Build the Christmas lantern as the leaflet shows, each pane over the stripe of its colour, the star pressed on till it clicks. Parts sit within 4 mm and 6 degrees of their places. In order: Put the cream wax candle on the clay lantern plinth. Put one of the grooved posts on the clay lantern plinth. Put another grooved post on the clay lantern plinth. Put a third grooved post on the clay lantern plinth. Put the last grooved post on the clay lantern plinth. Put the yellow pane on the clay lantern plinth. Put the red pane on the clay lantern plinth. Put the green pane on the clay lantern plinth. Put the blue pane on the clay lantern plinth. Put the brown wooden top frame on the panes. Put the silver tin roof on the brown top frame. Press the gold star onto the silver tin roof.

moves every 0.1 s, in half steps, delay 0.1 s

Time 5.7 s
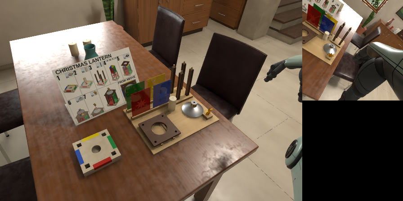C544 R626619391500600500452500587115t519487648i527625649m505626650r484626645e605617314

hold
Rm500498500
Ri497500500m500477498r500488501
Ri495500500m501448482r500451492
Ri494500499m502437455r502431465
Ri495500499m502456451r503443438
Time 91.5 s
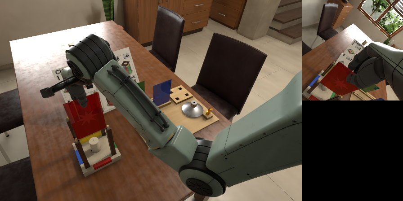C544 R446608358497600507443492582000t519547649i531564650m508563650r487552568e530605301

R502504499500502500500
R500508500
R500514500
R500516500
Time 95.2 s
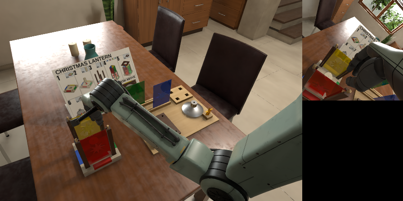C544 R452641371500600509444493582013t519540648i531572650m508572650r487549577e542608299

R550510618504504491500
R550510618504504491500
R549508616502504490500
R548508619502504490500
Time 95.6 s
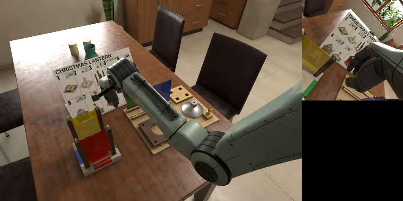C544 R463643398508599510445496584017t519538649i531574650m508574650r487548580e538605310

R548510619504504491500
R547512617504504491500
R546512611504502491500
R542512597504502494500
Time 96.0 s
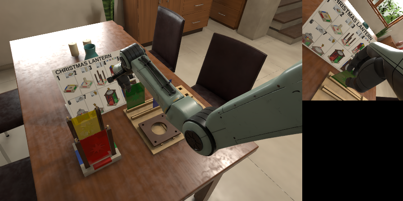C544 R473646424515598510447500585017t519538649i531574650m508574650r487548580e534599326

R529520566503502496500
R513526534
R503518510504500498500
hold
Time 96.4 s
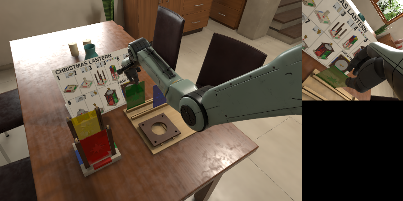C544 R480650440519598510448501586017t519538649i531574650m508574650r487548580e533592336

hold
hold
R499516503
R499528503
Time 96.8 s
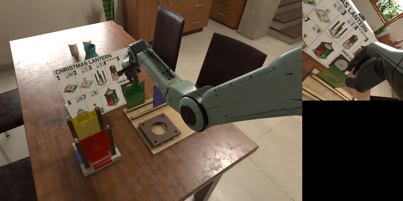C544 R480650440519597512448500586017t519538649i531574650m508574650r487548580e533592336

R498534501
R498532501t500503500i500498500m500498500
R500528500t500506500i500494500m500495500
R500520500m500495500
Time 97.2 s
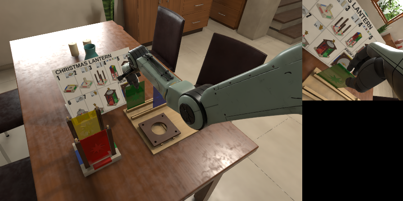C544 R480657440520597511448500586016t519539649i531574650m508574650r487548580e532592337

R500512500t500505500i500494500m500495500
Rt500505500i500494500m500495500
Rt500505500i500494500m500495500
Rt500501500i499498500m500498500
